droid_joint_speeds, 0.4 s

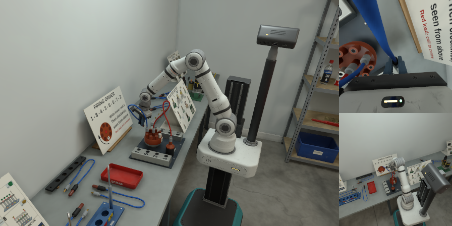R joints 82 27 111 -12 31 -55, 106 -532 930, -8 -20 -98, -29 -93 22, 13. Torso joints 490. Base. Camera 1300 169 1716, -82 -35 -45, -42 91 6

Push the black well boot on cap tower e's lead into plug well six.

[0.17, -0.21, 0.38, -0.51, -0.67, 0.69, 1.00, 0.000, 0.000, 0.000, 0.000]
